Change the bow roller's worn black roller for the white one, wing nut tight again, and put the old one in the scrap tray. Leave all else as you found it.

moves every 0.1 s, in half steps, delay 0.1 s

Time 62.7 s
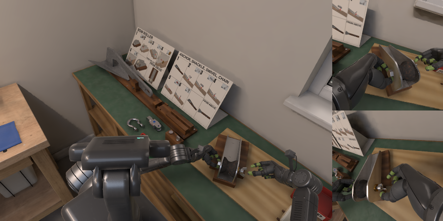C542 R594704383420556522549540577029t515517625i515578626m506544574r490540566l479539559e588683284 L560709395571565472463500407008t515469624i515437626m507455563r490457556l478458551e445713382

R478504507498498500500t500503500i500494500
R478506507t500504500i500495500
Rt500502499i500496499
R494500499t501507498i501492498m500500498r500500498l500501499
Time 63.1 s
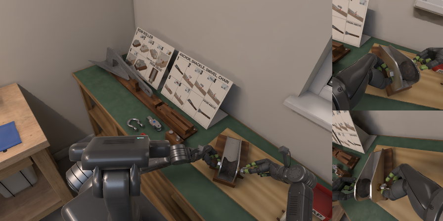C542 R590705386420557518547542578015t515525625i515567626m506544574r490540566l479539559e587683286 L560709395571565472463500407008t515469624i515437626m507455563r490457556l478458551e445713382

Rt500502499i500498499m500499500r500499500l500501500
R500498498t500505499i500496499m500500499r500500499l500500499
Rt499499501i499501501m500500501r500500501l500500501
Rt500501501i500499501
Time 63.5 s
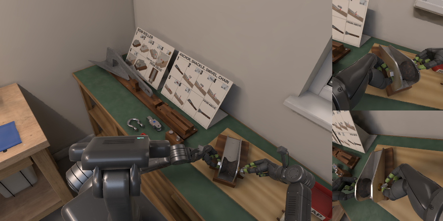C542 R590705385420557518548542577009t516529623i516562624m506543573r490540566l479540559e587683286 L560709395571565472463500407008t515469624i515437626m507455563r490457556l478458551e445713382

Rt500502501i500499501
Rt500504500i501496500
Rt500505500i501495500
Rt499505500i500495500
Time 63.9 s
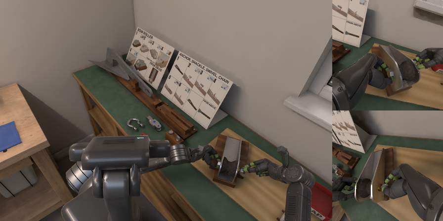C542 R590705386420557518547542577003t515533624i516559625m506543574r490540566l479539560e587683286 L560709395571565472463500407008t515469624i515437626m507455563r490457556l478458551e445713382

Rt500504500i500496500
Rt500504500i500495500
Rt500504500i501495500
Rt500504500i501495500
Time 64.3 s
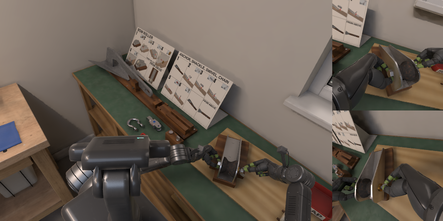C542 R590705386420557518547542577000t515537625i516554626m506543574r490540566l479539560e587683286 L560709395571565472463500407008t515469624i515437626m507455563r490457556l478458551e445713382

Rt500502499i500497499
Rt501506497i501493497m500500499r500500499l500500499
Rt501510496i502490496m500500497r500500497l501500497
Rt501511496i502490496
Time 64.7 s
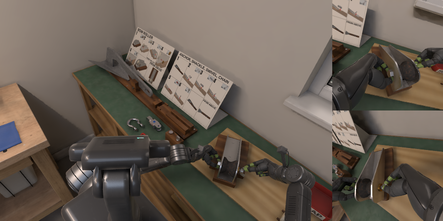C542 R590705386420557518547542577000t515538624i517553625m506543573r490540565l479540559e587683286 L560709395571565472463500407008t515469624i515437626m507455563r490457556l478458551e445713382

Rm500500497r500500497
Rm500500497r500500497l501500498
Rm500500497l500500498
Rm500500497r500500497l500500498
Rm500500497r500500497l500500498 Lt503472489
hold
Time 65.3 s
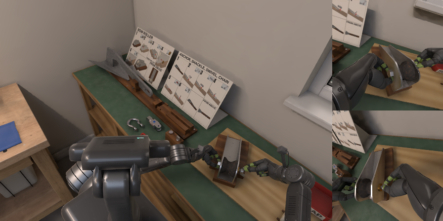C542 R590705386420557518547542577000t515539624i517553625m506544567r490540560l479540555e587683286 L560709395571565472463500407008t515469624i515437626m507455563r490457556l478458551e445713382

Rt502510497m500500497r500501497l500501498
hold
hold
Rm500501498r500501499l500501499
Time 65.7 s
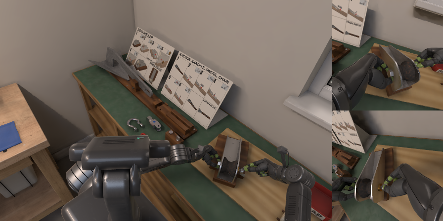C542 R590705386420557518547542577000t515539624i517553625m506544564r490541557l478541552e587683286 L560709395571565472463500407008t515469624i515437626m507455563r490457556l478458551e445713382

R503498497
R505498495
R507496496r499501499l500501499
R505496495
R503498497
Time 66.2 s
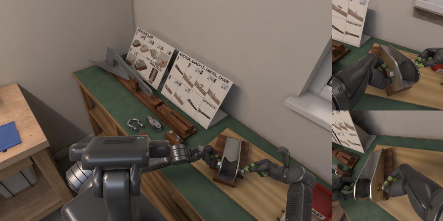C542 R591705385420557518548542577000t515539624i517553625m506545563r490542556l478542551e588683286 L560709395571565472463500407008t515469624i515437626m507455563r490457556l478458551e445713382

hold
hold
R501498496
R516498492
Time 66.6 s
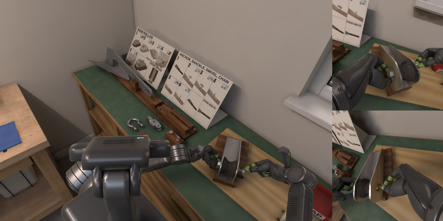C542 R591705385420557518547542577000t515539624i517553625m506545563r490542556l478542551e588683286 L560709395571565472463500407008t515469624i515437626m507455563r490457556l478458551e445713382

R530500487500500498500
R530500489499496487500
R520500493499492477500
R511498497499490469500
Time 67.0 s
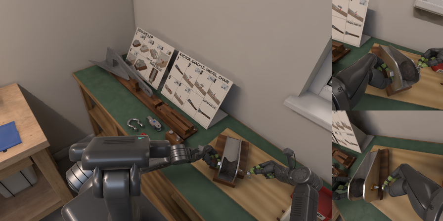C542 R597706383424563516548538579000t515539624i517553625m506545563r490542556l478542551e589681286 L560709395571565472463500407008t515469624i515437626m507455563r490457556l478458551e445713382

R509500498500488465500
R509502498499486463500
R509502498499488463500
R509502498500488465500e510486494
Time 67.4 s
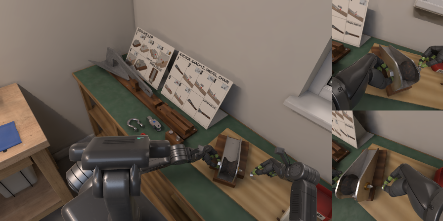C542 R600707383441581509550527583000t515539624i517553625m506545563r490542556l478542551e590679285 L560709395571565472463500407008t515469624i515437625m507455563r490457556l478458551e445713382

R508502500500488465500
R509504498498488465500
R507504498499488463500
R507504498501486463500
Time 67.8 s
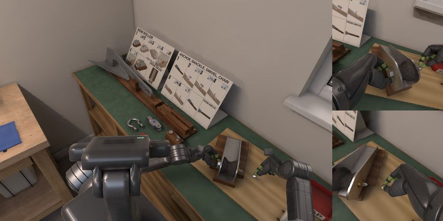C542 R602709382463593504548515587000t515539624i517553625m506545563r490542556l478542551e592677284 L560709395571565472463500407008t515469624i515437626m507455563r490457556l478458551e445713382

R507504498501486463500
R507504498500488465500
R507506498498488465500
R509506498498488465500
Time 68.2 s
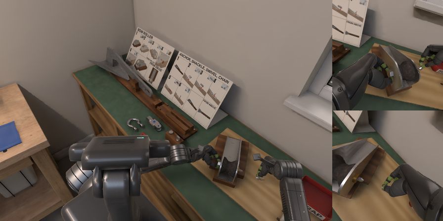C542 R605711382488599502541504591000t515539624i517553625m506545563r490542556l478542551e592676282 L560709395571565472463500407008t515469624i515437626m507455563r490457556l478458551e445713382

R507506498500488465500
R507506498501488463500
R507508498499488463500
R507508498498488465500
